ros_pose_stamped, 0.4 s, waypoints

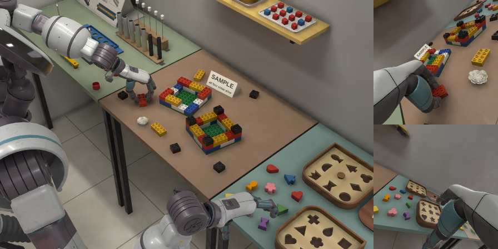R 599 -497 187, 37 -4 -93, 92 -11 37, 119, tips 21 -14 152, 30 130 154, 6 130 155. L 623 329 27, 5 -1 -100, -97 25 -5, 26, tips 22 -35 153, 29 -81 154, 5 -81 154. Base. Camera 95 -1107 1281, 34 65 -68, 89 -46 -1
right_pose: {position: {x: 0.5987, y: -0.4969, z: 0.1869}, orientation: {x: 0.734, y: 0.652, z: 0.127, w: 0.142}}
right_gripper: {position: 0.1190}
right_thumb: {thumb_x: 0.0213, thumb_y: -0.0136, thumb_z: 0.1519}
right_index: {index_x: 0.0299, index_y: 0.1296, index_z: 0.1536}
right_middle: {middle_x: 0.0058, middle_y: 0.1303, middle_z: 0.1545}
left_pose: {position: {x: 0.6231, y: 0.3287, z: 0.0274}, orientation: {x: -0.610, y: 0.792, z: -0.022, w: 0.016}}
left_gripper: {position: 0.0257}
left_thumb: {thumb_x: 0.0216, thumb_y: -0.0347, thumb_z: 0.1527}
left_index: {index_x: 0.0294, index_y: -0.0806, index_z: 0.1543}
left_middle: {middle_x: 0.0054, middle_y: -0.0810, middle_z: 0.1542}
base: {forward: 0.0000, left: 0.0000, turn_left: 0.000}

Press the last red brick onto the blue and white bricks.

right_pose: {position: {x: 0.5985, y: -0.4969, z: 0.1870}, orientation: {x: 0.734, y: 0.652, z: 0.127, w: 0.142}}
right_thumb: {thumb_x: 0.0212, thumb_y: -0.0135, thumb_z: 0.1519}
right_index: {index_x: 0.0300, index_y: 0.1295, index_z: 0.1536}
right_middle: {middle_x: 0.0057, middle_y: 0.1302, middle_z: 0.1545}
left_pose: {position: {x: 0.6412, y: 0.3083, z: 0.0795}, orientation: {x: -0.646, y: 0.763, z: -0.022, w: 0.020}}
left_gripper: {position: 0.0109}
left_thumb: {thumb_x: 0.0243, thumb_y: -0.0614, thumb_z: 0.1441}
left_index: {index_x: 0.0294, index_y: -0.0624, index_z: 0.1492}
left_middle: {middle_x: 0.0063, middle_y: -0.0724, middle_z: 0.1507}
base: {forward: 0.0002, left: 0.0000, turn_left: 0.000}
